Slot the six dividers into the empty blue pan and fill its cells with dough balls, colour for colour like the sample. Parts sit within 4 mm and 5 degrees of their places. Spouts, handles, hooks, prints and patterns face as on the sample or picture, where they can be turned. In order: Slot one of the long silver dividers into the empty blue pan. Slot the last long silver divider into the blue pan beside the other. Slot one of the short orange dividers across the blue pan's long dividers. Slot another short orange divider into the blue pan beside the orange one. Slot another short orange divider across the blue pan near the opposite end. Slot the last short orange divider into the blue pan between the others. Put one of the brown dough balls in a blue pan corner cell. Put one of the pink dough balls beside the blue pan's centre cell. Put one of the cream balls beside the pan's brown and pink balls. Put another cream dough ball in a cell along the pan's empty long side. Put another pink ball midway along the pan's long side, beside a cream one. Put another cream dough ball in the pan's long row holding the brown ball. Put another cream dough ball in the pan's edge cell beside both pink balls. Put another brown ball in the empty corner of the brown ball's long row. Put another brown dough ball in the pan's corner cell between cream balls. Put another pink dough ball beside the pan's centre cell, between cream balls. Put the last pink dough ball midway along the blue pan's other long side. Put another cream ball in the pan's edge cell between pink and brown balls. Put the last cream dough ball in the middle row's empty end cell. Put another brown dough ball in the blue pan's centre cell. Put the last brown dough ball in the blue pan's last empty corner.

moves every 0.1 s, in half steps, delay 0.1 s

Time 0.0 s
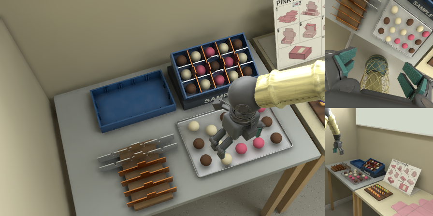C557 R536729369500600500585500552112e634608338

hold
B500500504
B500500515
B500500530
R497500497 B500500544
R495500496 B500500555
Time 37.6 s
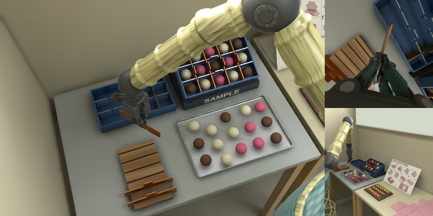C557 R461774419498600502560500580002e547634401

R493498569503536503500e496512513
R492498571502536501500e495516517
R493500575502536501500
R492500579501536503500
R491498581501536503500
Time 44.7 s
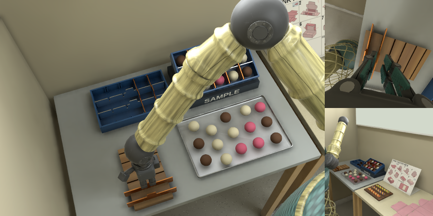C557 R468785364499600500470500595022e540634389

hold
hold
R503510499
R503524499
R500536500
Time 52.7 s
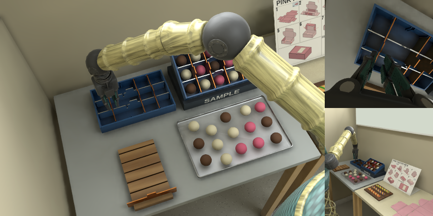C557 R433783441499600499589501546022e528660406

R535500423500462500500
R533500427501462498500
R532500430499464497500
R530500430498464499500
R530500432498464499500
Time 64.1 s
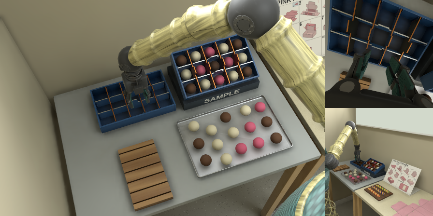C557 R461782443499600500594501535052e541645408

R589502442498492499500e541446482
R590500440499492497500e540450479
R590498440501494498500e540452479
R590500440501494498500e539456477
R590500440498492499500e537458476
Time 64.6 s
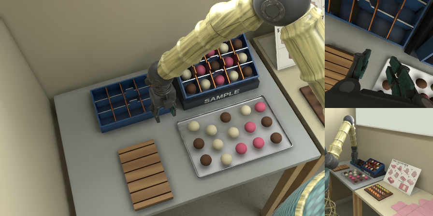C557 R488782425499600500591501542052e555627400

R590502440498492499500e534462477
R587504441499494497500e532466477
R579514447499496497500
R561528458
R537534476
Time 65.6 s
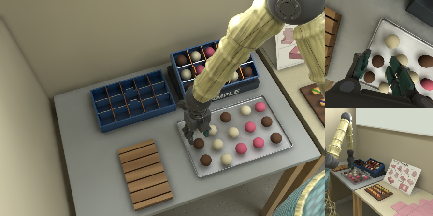C557 R512791409499600499588501547052e558623395

R501516498
R503534499
R502542501
R502540501
R500528500
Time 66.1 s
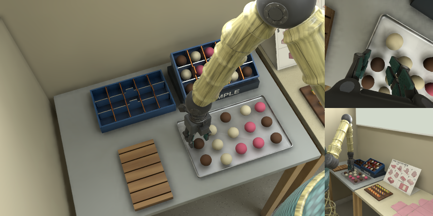C557 R513798409499600499588501547052e554627397

R500516500
R500506500
hold
hold
R501498498500498500486
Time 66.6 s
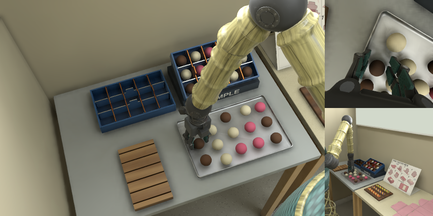C557 R513801409499600499588501547052e550630398

hold
hold
hold
R500492500
R500482500
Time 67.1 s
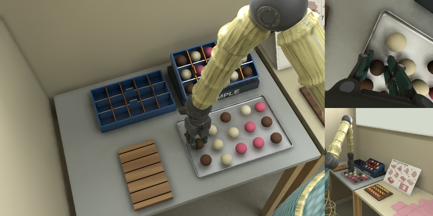C557 R513801409499600499588501547039e551629398

R498462499500502500500
R496440501500504500500
R479432508500504500500
R451438516500506500500
R423458524500506500500e502498501
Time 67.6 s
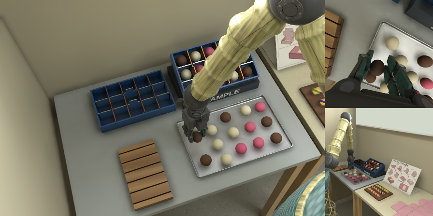C557 R509787411499600499589501545038e558622394

R405480529500506500500e476520509
R399494533500508500500e459534510
R396500532500510500500e453540510
R397500533500510500500
R397500533500510500500
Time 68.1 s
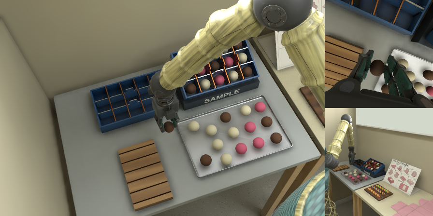C557 R480783420500600499593501537038e549630396

R397500533501510503500
R396500532501510503500
R397500533501508503500
R397500535500508500500
R397500533500508500500
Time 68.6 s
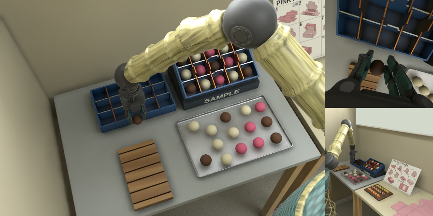C557 R454783428500600499596501529038e537641397

R397500533501508503500
R404504531501506503500e455570509
R414512528501506503500e457574512
R435520520
R465524510
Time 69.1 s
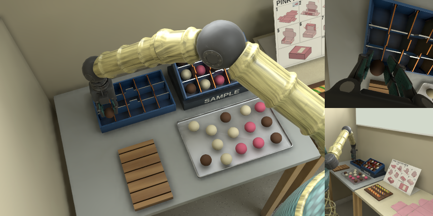C557 R428785437500600498597501523038e524661399

R488518505
hold
hold
hold
R501500498
hold
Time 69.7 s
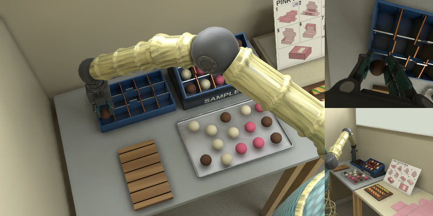C557 R425788438499600499597501523038e521667400

R500502500
R500510500503500499500
R500520500
R501524498
R500522500
R500514500
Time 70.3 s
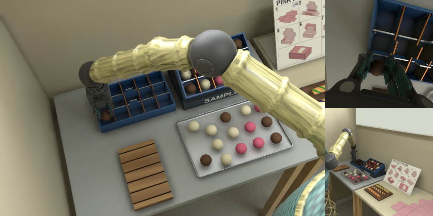C557 R425792438500600500597500523038e519670400

R500506500500502500528
hold
R501500498500500500500
hold
R500498500
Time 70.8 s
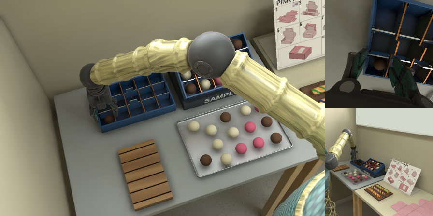C557 R425794438500600500598500522066e519670399

R500486500
R500474500
R507460498500496500500
R520454496500492500486
R548460494500486500500
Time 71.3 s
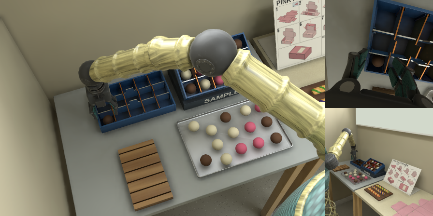C557 R426787438500600500597500524066e522664399

R578474491500478500500
R598486489500472500500
R607496487501470498500e566434525
R609500488499468497500e567442527
R609500488499464497500e568446525
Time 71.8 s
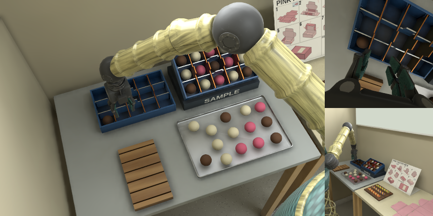C557 R447782435499600501590500544053e534648402

R609500486499464497500
R609500486499464497500
R608500490501462498500
R606500489501462498500
R605500487499462497500
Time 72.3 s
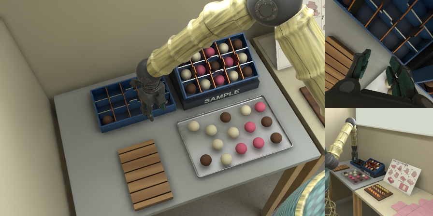C557 R477782432499600501569500572052e553634408

R603500486498462499500
R604500489500462500500e574474525
R604500489501462498500
R607500487499464497500
R607500487499464497500
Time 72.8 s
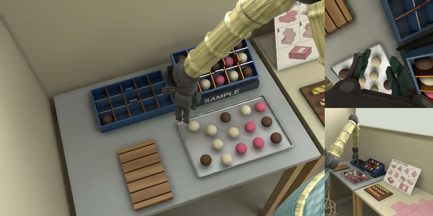C557 R506782428499600500538500592053e573625413

R609500488501464498500
R609500488501466498500
R607500485501466498500
R607500487501468498500e575484507
R606504489501472498500e571486508
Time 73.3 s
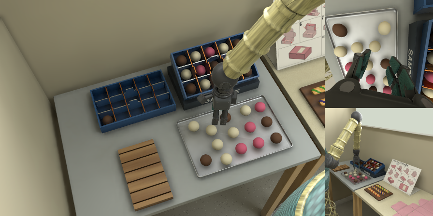C557 R537783424499600500505500600053e593619415

R600512489499476497500e550488501
R576526490499484497500e507498498
R546540493501494498500e463506499
R520540498
R506532502
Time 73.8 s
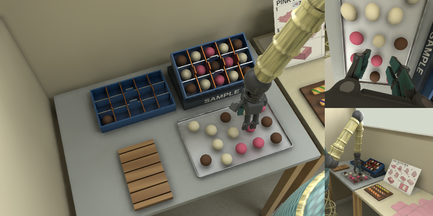C557 R560789421499600500486500599053e598618416

R502516501
hold
hold
hold
hold
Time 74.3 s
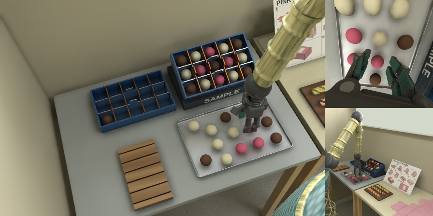C557 R561792422500600500486500599053e594619416

hold
hold
R497500501
hold
R500500500
hold
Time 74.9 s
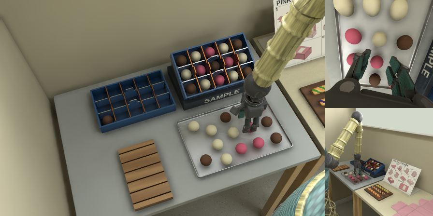C557 R560793422500600500486500599053e594619417

hold
R501514498
R501528496
R501534498
R500530500
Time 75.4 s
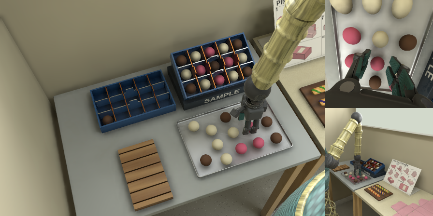C557 R561798422500600500486500599053e585622416

R501522498
R501512498
R500504500
hold
R500498500500500500485
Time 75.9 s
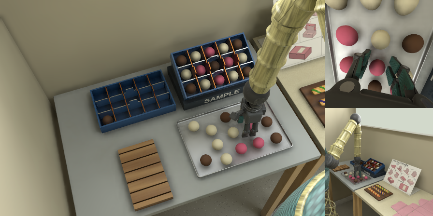C557 R561801421500600500486500599053e579624416

hold
hold
hold
R500498500
R500488500
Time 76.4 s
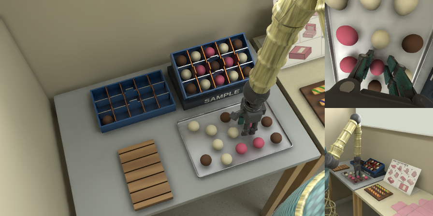C557 R561801422500600500486500599038e579624416

R501474498
R501452498
R498432499500498500500
R485418502e634468502
R468416507500498500500e619480502
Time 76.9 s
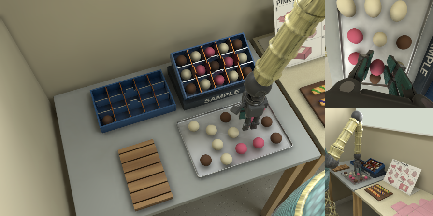C557 R560788422500600500486500599038e597618416

R439434514500496500500e567496508
R414460519e509512519
R399484523498496499500
R396496524500496500500
R399502523500496500500
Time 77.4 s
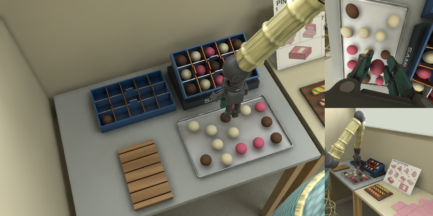C557 R537776427500600500482500598038e606619420

R397500522499496502500
R396500524499496502500
R396502524502496501500e440536519
R396502524502496501500e440538519
R396500524499496502500e440538517
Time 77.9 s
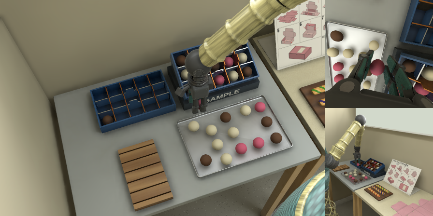C557 R508776434501600500478500598038e589629426

R396500524499496502500e438538512
R396500524501496503500e438540510
R399500523501496503500
R397500522501496503500
R396500524502496501500
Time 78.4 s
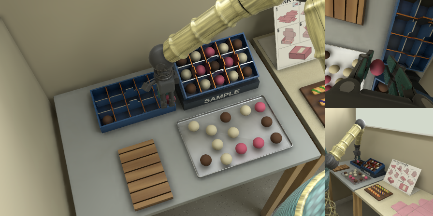C557 R482775440500600499475501597038e575638429

R396502524502496501500
R396502524501496503500
R398500525501496503500e439558502
R396498524
R399502523500496500500
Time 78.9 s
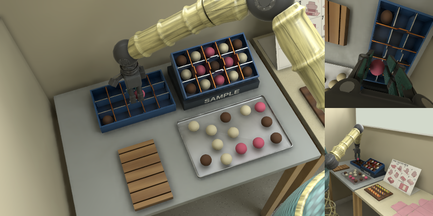C557 R454775447500600500471500596038e556653429

R405508521
R416520520501498503500
R443538514
R470554507
R489550503
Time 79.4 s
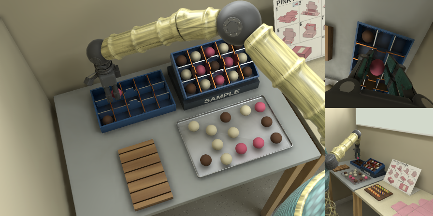C557 R432783452500600499469501595038e537673426

R497534501
R500514500
hold
hold
R503510499502498501500
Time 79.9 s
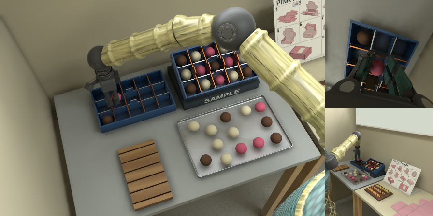C557 R431788452500600500470500595038e536676426

R503520499
R503522499
R503518499
R501512498
R500506500500500500528e500508506
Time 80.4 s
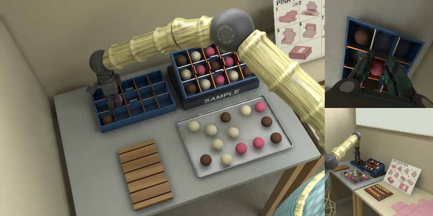C557 R432793452500600500469500595038e535677427

R500502500
hold
hold
R501496498
R500488500
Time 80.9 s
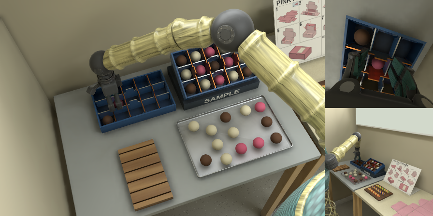C557 R432793452500600500469500595066e535678427

R500476500
R505462497
R513456493500500500486
R538462485
R563474478
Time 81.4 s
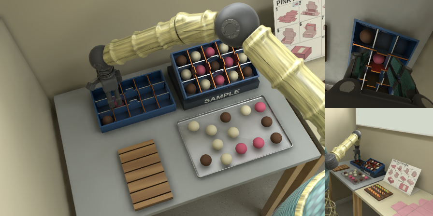C557 R434785451499600500469499595052e538673427

R583486469e557436512
R592494466e562438511
R595498465e561440506
R595500465e558444503
R595500463e556446501
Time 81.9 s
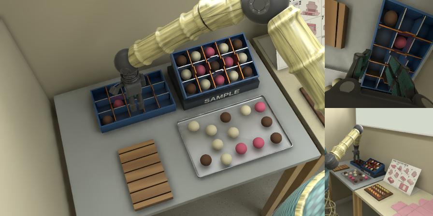C557 R458782442499600501469499595052e553655429

R597500463e555450498
R595500465
R595500465
R595498465
R595500465
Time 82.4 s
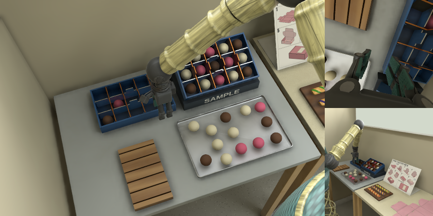C557 R487782431499600501469499595052e571638426

R593506464e543466490
R585514468
R562528477
R536540486
R514538494
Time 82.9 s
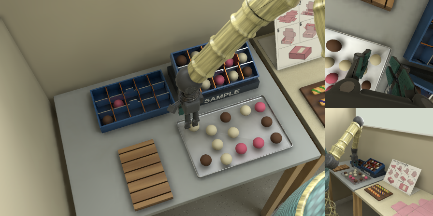C557 R507788424499600501469499595052e576632423

R503528497
R500514500
hold
hold
hold
R501514498
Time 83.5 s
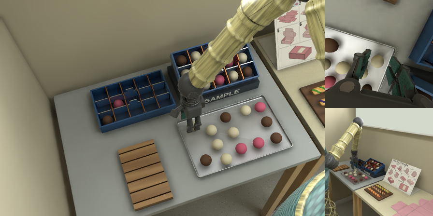C557 R507792424499600500469500595052e574634424

R501530498
R498538499
R498534499
R501524498
R501512498
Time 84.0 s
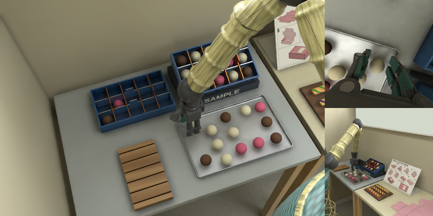C557 R507800423500600500469500595052e567638424

R500504500
hold
R500500500500500500486
hold
R500498500
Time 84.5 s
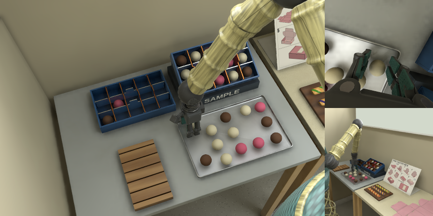C557 R507801423500600500469500595046e566638424

hold
R498496499
R498486499
R500472500e524488503
R498450499e539478502
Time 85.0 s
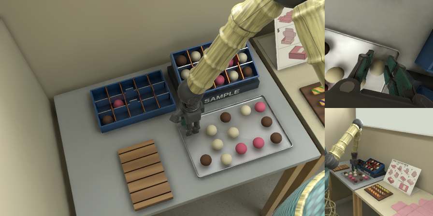C557 R507800423500600500469500595039e567638424

R489434501e544472499
R462436507e530484503
R434450515
R411470524
R399488527
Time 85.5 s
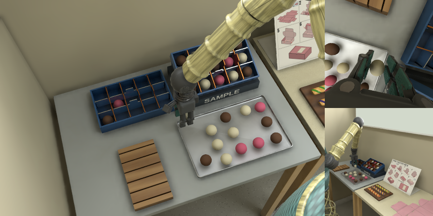C557 R499785425499600500469499595038e575633424

R395498526
R395500526
R393500527e443552507
R395502528e442556505
R395502528e439556500
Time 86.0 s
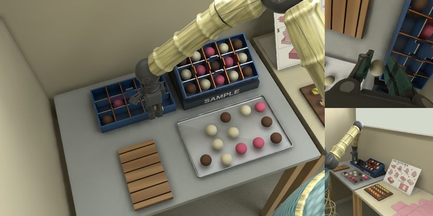C557 R468783434500600500469500595038e557649427

R394500525e437558495
R393500527e435562492
R393500527e435566488
R395500528e436568484
R397502527e433576481
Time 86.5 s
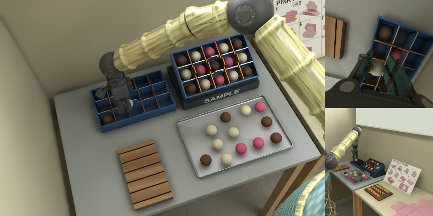C557 R441783441500600500469501595038e543663426

R404508525
R419516519
R448522511
R477524505
R495514503
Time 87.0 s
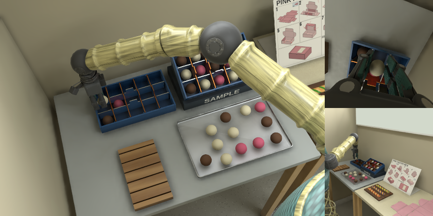C557 R418787447500600499469501595038e526685420

hold
hold
hold
R500510500
R500520500
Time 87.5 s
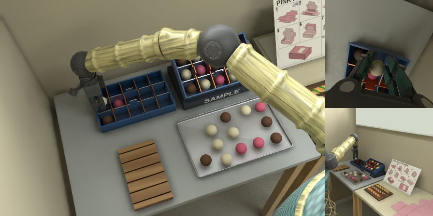C557 R417788447500600500469500595038e526685420

R500524500
R499520502
R500514500
R500506500500500500528
hold
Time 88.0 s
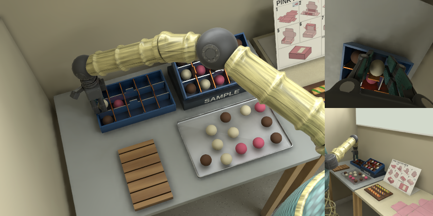C557 R417793447500600500469500595038e525688420

hold
R501500498
R501498498
R500488500
R500474500
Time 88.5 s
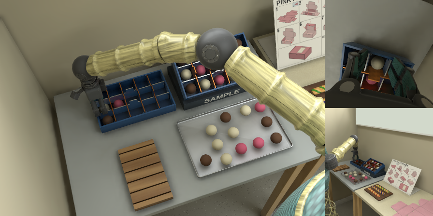C557 R417793447500600500469500595067e525688420

R507460498500504500500
R518452495500508500486
R547460490500514500500e539434514
R574474483500522500500e555420519
R595486479500528500500
